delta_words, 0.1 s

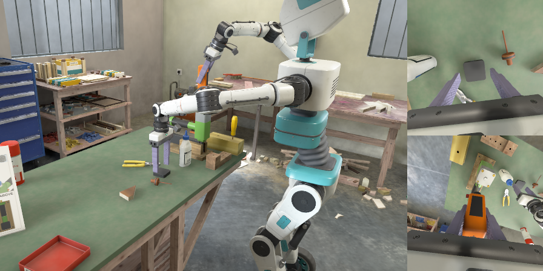R 3 294 1569, -38 91 13, -31 1 -95, 42. L -154 637 1311, 0 100 0, -40 0 -92, 80. Base. Camera 1429, 2 35 94, 100 -5 0

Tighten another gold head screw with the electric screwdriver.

R left 15 up 19 near 29 cw 1 tipleft 1 close 10 L right 1 up 1 near 1 tipaway 0 B500500499
